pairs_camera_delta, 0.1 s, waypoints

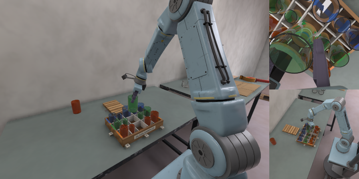R -6 39 708, -36 87 35, 6 -35 93, 57. Base. Camera 476, 1 -94 -35

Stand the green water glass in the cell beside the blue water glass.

position x=+0 y=+19 z=+7 rotation rx=+0.0 ry=-0.4 rz=-0.2 grip=-9 | base forward=+0 left=+0 turn_left=+0.0
